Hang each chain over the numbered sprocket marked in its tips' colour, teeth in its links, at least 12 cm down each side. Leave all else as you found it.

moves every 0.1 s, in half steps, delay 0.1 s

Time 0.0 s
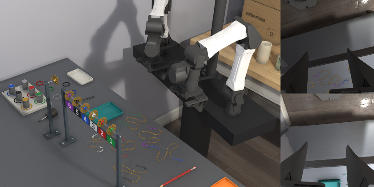C535 R531762664500600500550500414075 L568762602500600500549500413075

hold
L497494500499500502500
L493486500496498502500
L482468502490496507500
L468448504485494514500
L452422512481492520500
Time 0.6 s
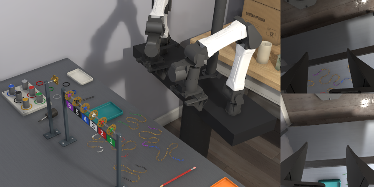C535 R531762664500600500550500414075 L567760602499600498551499414075

L442398520476488527500
L439380528473484535500
L444372534475482539500
L458378534481482538500
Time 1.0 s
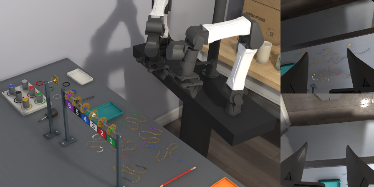C535 R531762664500600500550500414075 L557745604485598485556496417075

L471392531487484535500
L483420524491488526500
L493448517494492518500
L499470512497496510500
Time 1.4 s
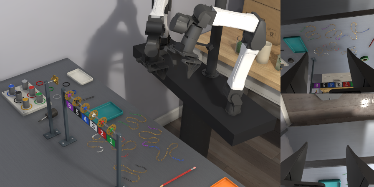C535 R531762664500600500550500414075 L551727610467591474564501423075

L504484505
hold
hold
L493506493498498499500
L484518481498494499460
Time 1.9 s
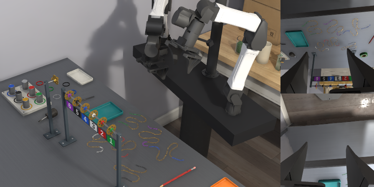C535 R531762664500600500550500414075 L551724611464589473565503424075

L466536461497490498460
L455550436497484498460
L446566410496478499464
L446578393494474501500
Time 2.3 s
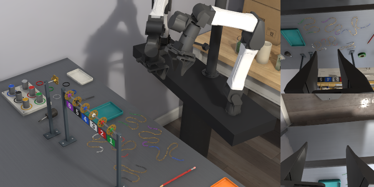C535 R531762664500600500550500414075 L546728606466589470569502427033

L453584380493472500500
L462586375494472498500
L474586371494472498500
L488590369496472499500
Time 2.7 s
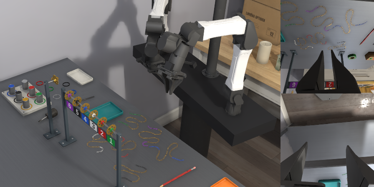C535 R531762664500600500550500414075 L537741587471588462579500439015

L502594374496474499500
L510598382497476498500
L511604398497480498500
L510604417497484498500
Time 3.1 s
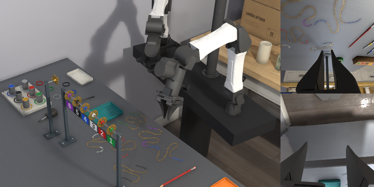C535 R531762664500600500550500414075 L536756565477586455588499453015

L508596440497488498500
L506584457498492499500
L504562473
L504544483
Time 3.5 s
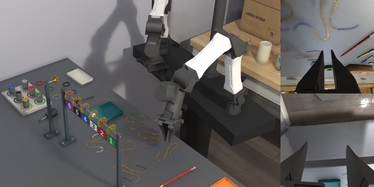C535 R531762664500600500550500414075 L537772553481586452592497460015

hold
L502514497501498498500
hold
hold
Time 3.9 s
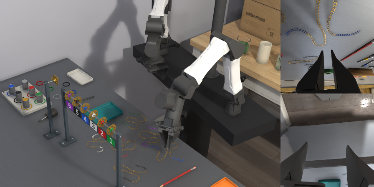C535 R531762664500600500550500414075 L537777552482586451592497461015

L501512498
L498522499
L497534498
L496544499502500501500
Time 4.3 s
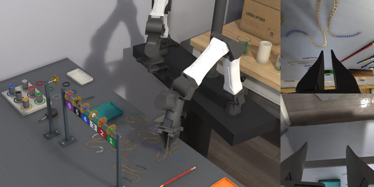C535 R531762664500600500550500414075 L536778552482586452592497461015

L497546500
L498544503
L499534502
L500524500
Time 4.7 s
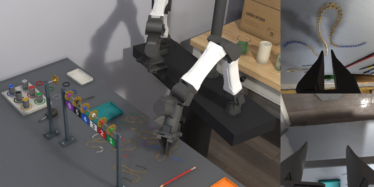C535 R531762664500600500550500414075 L536785551482586452592498461015

L500520500
L498520503
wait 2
L499520502500500500491
L499520502
hold
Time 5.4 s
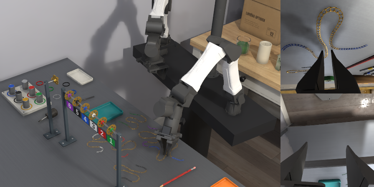C535 R531762664500600500550500414075 L536786551481585451592497461010

hold
L499520504503500500500
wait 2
L497504500
L496488499502500501500
L494468498
L498452496
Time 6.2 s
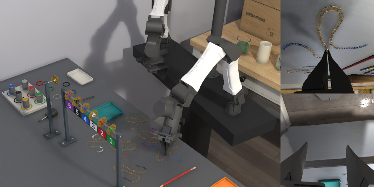C535 R531762664500600500550500414075 L536785551481585451592498461002

L498448496
L499456494
L499472494
L498484496
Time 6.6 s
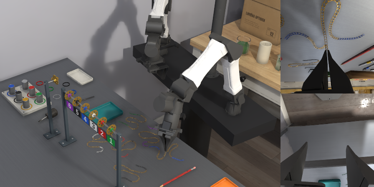C535 R531762664500600500550500414075 L536779551482586452592498461002

L498492499
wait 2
L496490499499502502500
L490484500498504503500
L481470499494506505500
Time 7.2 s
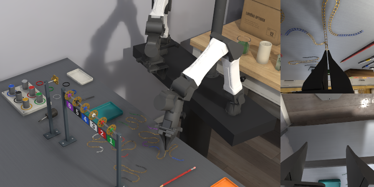C535 R531762664500600500550500414075 L535778551481586452592498460002

L470456498491510509500
L455432498486516512500
L445410498484522516500
L436388501480526518500
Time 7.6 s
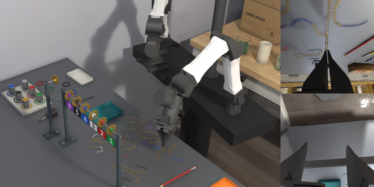C535 R531762664500600500550500414075 L531772550475583449590500456002

L429374503478528521500
L427368507475528521500
L428370508475528521500
L427380509476526520500
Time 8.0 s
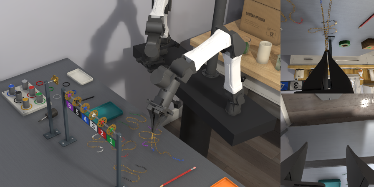C535 R531762664500600500550500414075 L520753550459572445582503443002

L423392509477524518500
L417398510480522518500
L408404508480522518500
L405410509480520518500
